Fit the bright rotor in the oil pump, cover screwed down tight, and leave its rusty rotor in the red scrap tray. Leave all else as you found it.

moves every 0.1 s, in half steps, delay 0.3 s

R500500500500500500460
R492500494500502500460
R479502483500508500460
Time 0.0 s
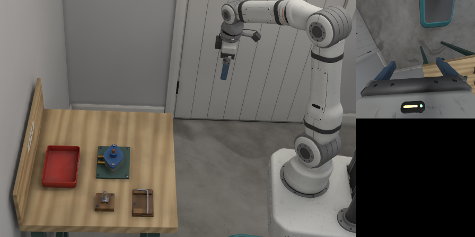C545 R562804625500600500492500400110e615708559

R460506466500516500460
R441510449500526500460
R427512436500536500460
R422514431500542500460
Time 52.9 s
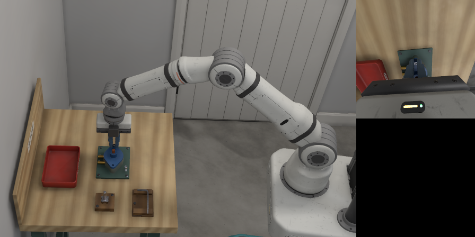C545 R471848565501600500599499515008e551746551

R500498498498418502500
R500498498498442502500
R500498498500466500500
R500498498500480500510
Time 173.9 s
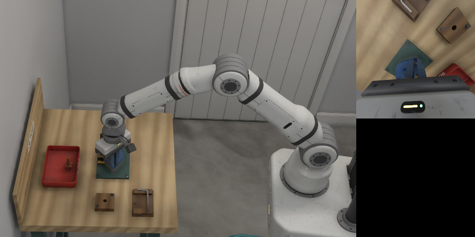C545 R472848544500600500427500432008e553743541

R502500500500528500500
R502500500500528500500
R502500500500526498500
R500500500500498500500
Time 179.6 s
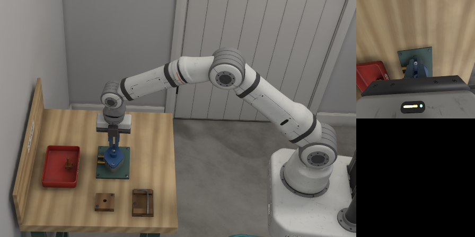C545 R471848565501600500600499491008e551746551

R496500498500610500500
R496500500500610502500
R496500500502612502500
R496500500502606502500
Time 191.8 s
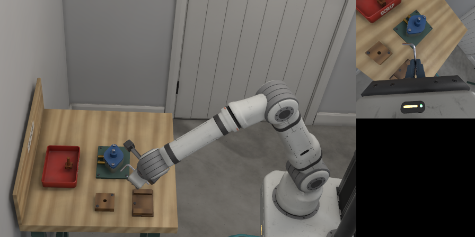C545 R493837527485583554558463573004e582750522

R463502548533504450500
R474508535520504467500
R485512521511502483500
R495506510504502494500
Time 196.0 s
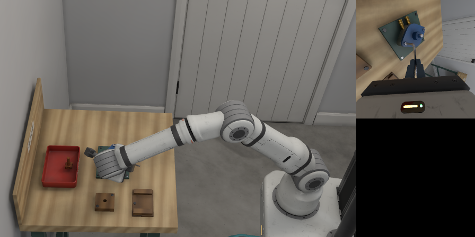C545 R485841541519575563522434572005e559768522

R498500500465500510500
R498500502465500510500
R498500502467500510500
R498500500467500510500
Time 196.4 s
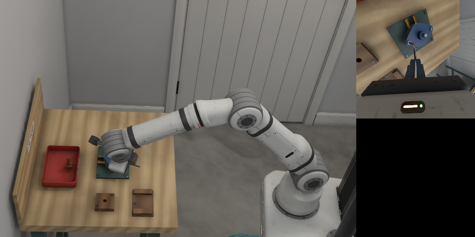C545 R484841540513590542526456586005e564762528

R498500500467500510500
R500500502467502510500
R498500500475506509500
R496502496488514505500
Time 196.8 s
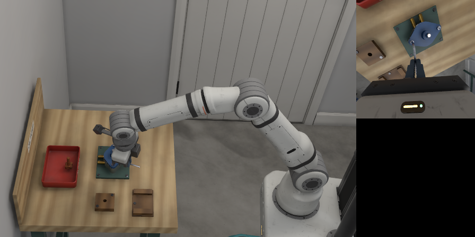C545 R484841540506598518528481594004e569757535

R495502490498522502500
R493504490500524502500
R493504490500522500500
R493504490500522500500
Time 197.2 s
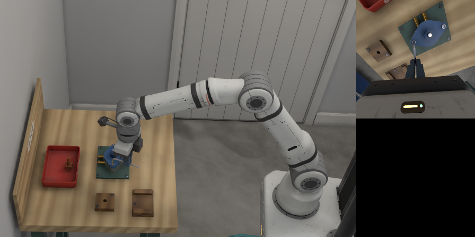C545 R484842540501600500533500594004e572755539

R493504490500524500500
R491506489500524500500
R491506489500522500500
R489506489500522500500
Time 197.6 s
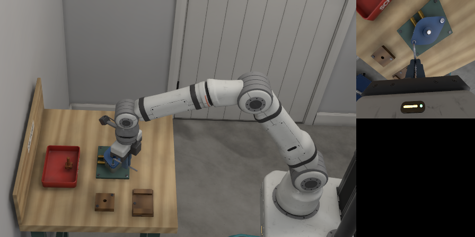C545 R483842537501600500549500587004e571755538

R489506489500524500500
R489506489500524502500
R487506489500524502500
R487506489500526500500
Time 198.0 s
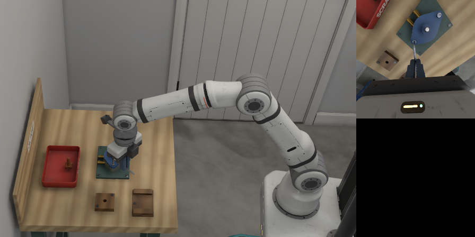C545 R482842535501600500565499576004e569757537

R486506491500526500500
R486506491500524502500
R484506491500526502500
R484506493500526502500
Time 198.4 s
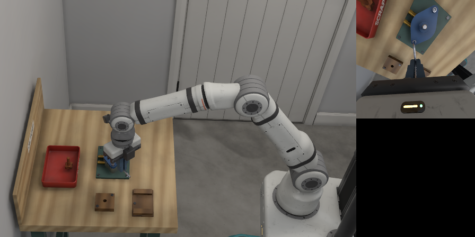C545 R480842534501600500577499564004e568757537

R484506493500524502500
R482506493502524502500
R482506493502526500500
R482506495500526502500
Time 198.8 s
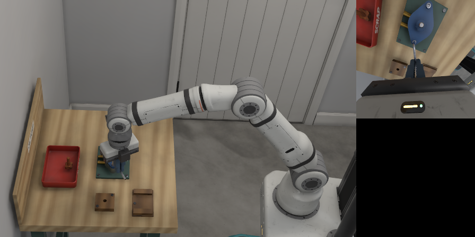C545 R478842533501600500587499549004e567759536

R482506495500526502500
R482506497500526502500
R480506497502526502500
R480508497502524502500
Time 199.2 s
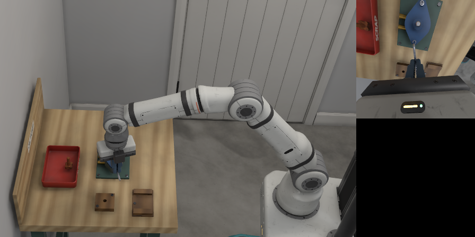C545 R476842532501600500595499532004e565761536

R480508499502524502500
R480508499500526504500
R480508501500526504500
R480508501502526502500
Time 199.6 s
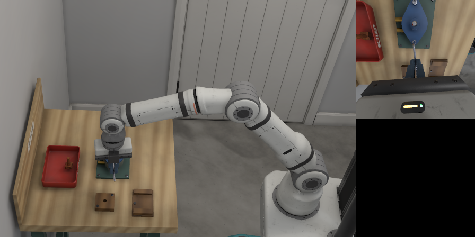C545 R474841531502600500599498514004e562763535

R478508503502526502500
R478508503502526502500
R478508505500526504500
R478506505500526504500
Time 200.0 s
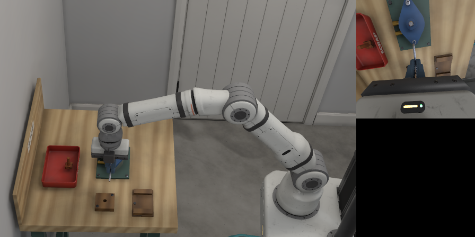C545 R471842531502600500600498496004e561764535

R478506507502526504500
R477508509502526504500
R477508509502526504500
R477508511502526502500
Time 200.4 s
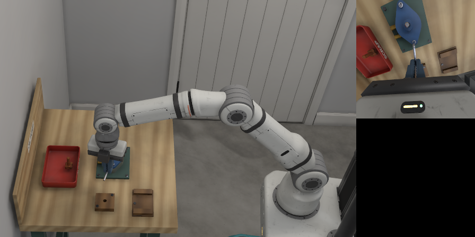C545 R469842532502600499597498478004e559766535

R477508511502526502500
R479508513502526504500
R479508513504526504500
R479508515504526504500
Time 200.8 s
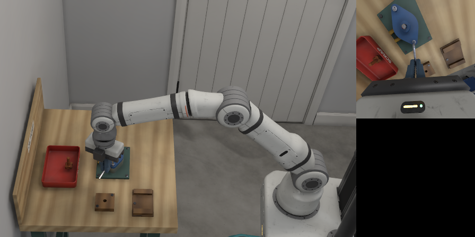C545 R467842532502600499592498460004e557768536

R479508517504526504500
R479508517504526502500
R479508519504528502500
R481508521504528504500
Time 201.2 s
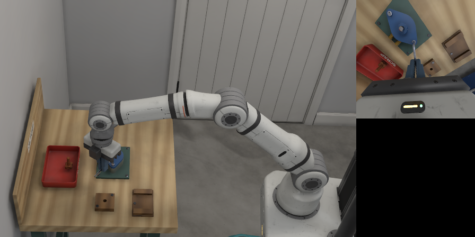C545 R465842534502600499582498443004e555770537

R481508521504528504500
R483508523504526502500
R483508523504528502500
R483508525506528502500
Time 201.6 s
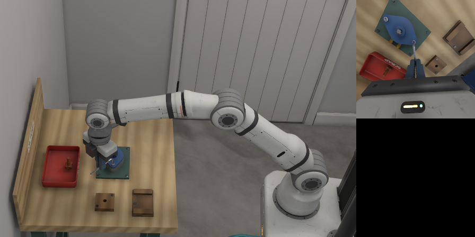C545 R463842535502600498572497430004e554772537

R485508525506528502500
R484508527506528502500
R486508529506528502500
R486510529506528502500
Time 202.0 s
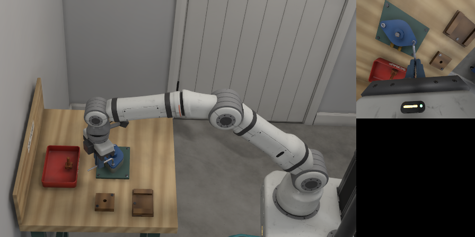C545 R462841537502600498558497419004e553773538

R488510529506528502500
R490510531506530502500
R490510531506530500500
R492510534506530500500
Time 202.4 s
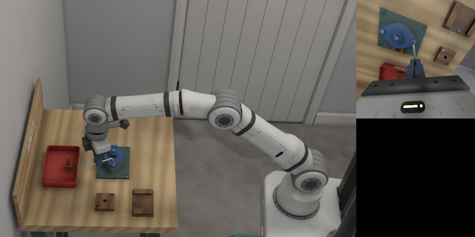C545 R461841538501600497543497410004e552774539

R494510534506530500500
R494510534506530500500
R496510536506530500500
R498510536508530500500
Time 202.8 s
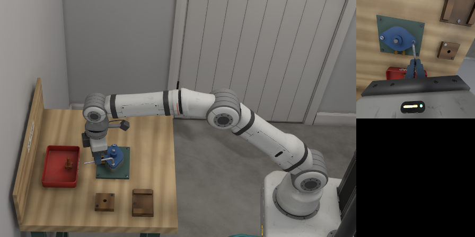C545 R460841541501600497526497403004e552774540

R500510536508530498500
R502510538508530498500
R502510538506530498500
R504510538506530498500
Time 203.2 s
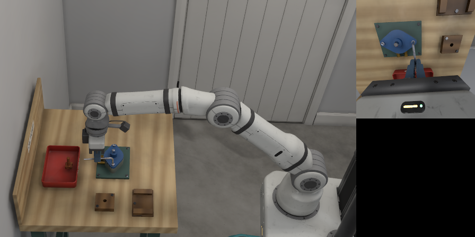C545 R460841543500600497505497400004e552774542

R506512538508530496500
R508512539508530496500
R510512539508530496500
R512512539506532496500
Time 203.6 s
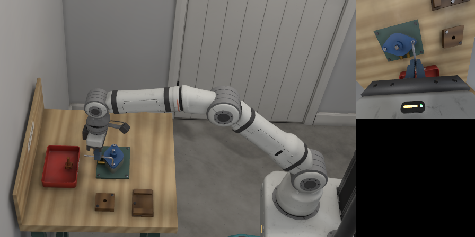C545 R460841545499600496490496401005e552773543

R514512539506530494500
R512512535506522494500
hold
hold
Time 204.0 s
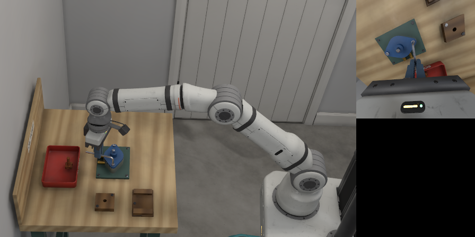C545 R460841547498600497472496404005e554772543

R509508523508500494500
R505506514506494494500
R502506502506484494500
R496506492506478496500
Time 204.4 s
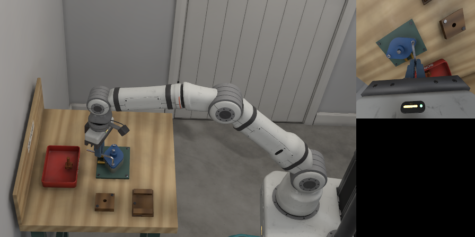C545 R461841548498600497465496406005e554772544

R497506490504482498500
hold
R500502498500498500500
hold
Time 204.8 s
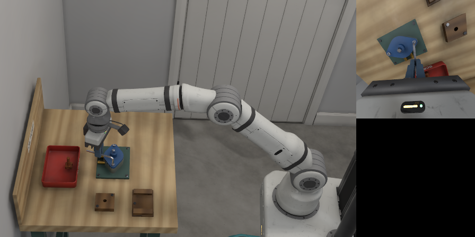C545 R460841547500600499475499403004e552774542

hold
R502502500
hold
R502502502
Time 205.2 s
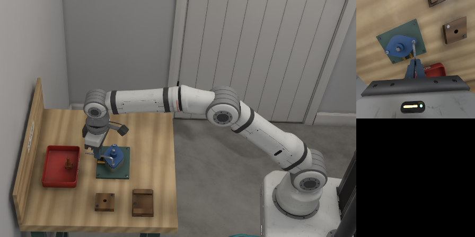C545 R460842546500600500479500402004e552774542

R502498502
R502492502
R502488502
R502486500
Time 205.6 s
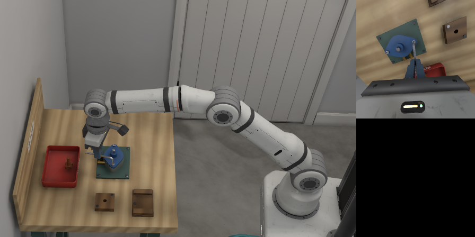C545 R460842547500600500478500402004e552774542

hold
R500498500
hold
hold
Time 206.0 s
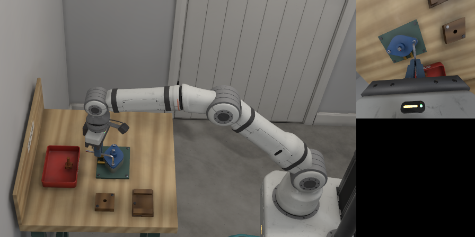C545 R460840547500600500478500402004e552773542

R500488500500490502500
R498474500500478504500
R500464504500464506500
R502464508502452508500
R507472518502446506500
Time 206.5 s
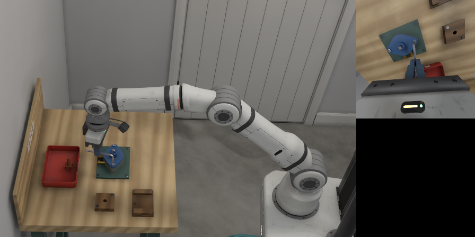C545 R460838547499600500483500401004e553773542

R513482527502446504500
R512496531500446500500
R514508529502446498500
R511522523502448496500
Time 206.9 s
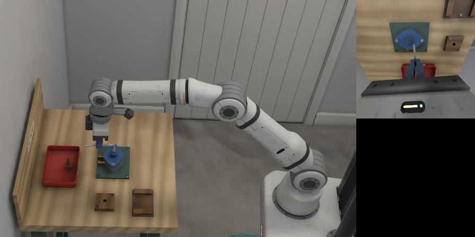C545 R461832549495600500518501402004e556769543

R507530514500452496500
R504530506500464496500
R502526502500478498500
R502514500500490498500
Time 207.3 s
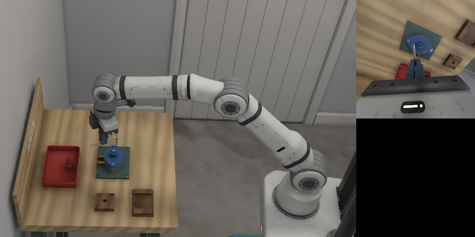C545 R463834555497600499554501416004e557768546

hold
hold
hold
hold
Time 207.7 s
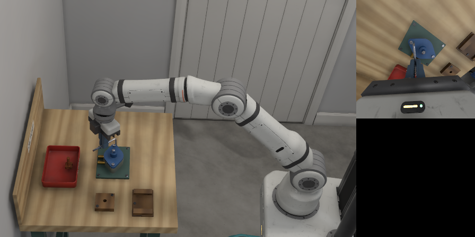C545 R464839556499600498566499425004e556769546

R498500500500496500500
R496500502500492502500
R494502502500490502500
R494504502500492500500
R496508502
R498508502500498500500
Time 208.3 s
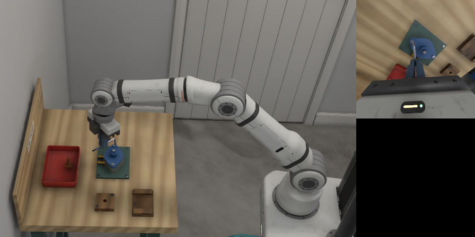C545 R463839556498600498570500428004e556770547

R502504500
R502504500
R498504500500504500500
R496502504500512500500
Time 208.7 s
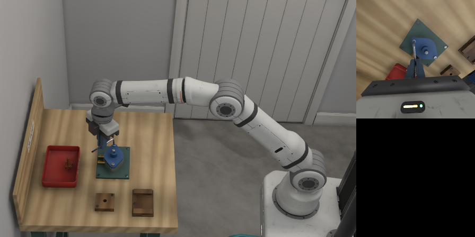C545 R462840556498600498571500430004e555771547

R494502504500518500500
R494502506500518502500
R496502504500512502500
R500500500498502500500
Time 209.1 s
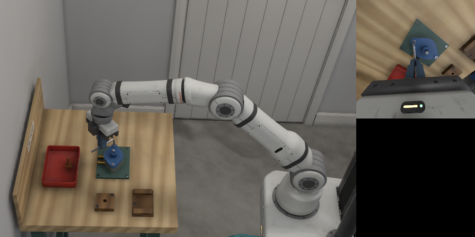C545 R462841556499600499567500426004e554771547

R502500498500496500500
R502502498
hold
R500500500498500500500
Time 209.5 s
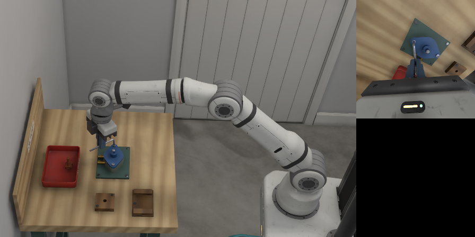C545 R461841557498600498562500422004e554772547

hold
hold
R500500500
R498502504500510500500
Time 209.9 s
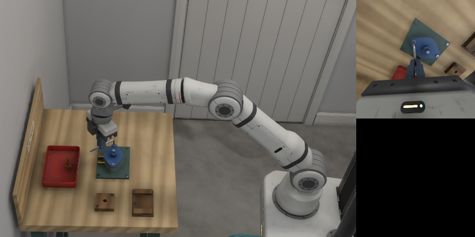C545 R462841557498600498563500422004e554772547

R494502508500520500500
R493504510500524500500
R493504510500524502500
R493506510500522502500
